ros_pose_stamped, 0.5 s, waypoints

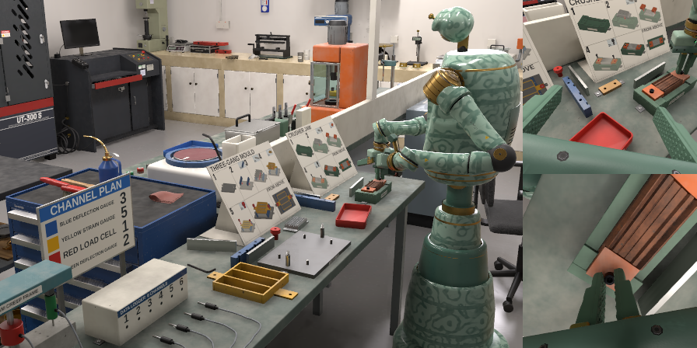R 352 -76 865, 0 0 -100, 66 75 0, 12. L 262 265 1014, 78 -51 -35, -61 -75 -27, 110. Base. Camera -482 2400 1669, 47 -83 -29, -87 -49 -1
right_pose: {position: {x: 0.3518, y: -0.0758, z: 0.8653}, orientation: {x: 0.353, y: 0.936, z: 0.001, w: 0.001}}
right_gripper: {position: 0.0122}
left_pose: {position: {x: 0.2624, y: 0.2654, z: 1.0141}, orientation: {x: 0.745, y: -0.347, z: 0.564, w: 0.081}}
left_gripper: {position: 0.1100}
base: {forward: 0.0000, left: 0.0000, turn_left: 0.000}

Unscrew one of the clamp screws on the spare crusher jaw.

right_pose: {position: {x: 0.3515, y: -0.0755, z: 0.8659}, orientation: {x: -0.195, y: 0.981, z: -0.001, w: 0.003}}
right_gripper: {position: 0.0001}
left_pose: {position: {x: 0.2619, y: 0.2655, z: 1.0139}, orientation: {x: 0.745, y: -0.347, z: 0.564, w: 0.081}}
base: {forward: 0.0004, left: 0.0001, turn_left: 0.000}
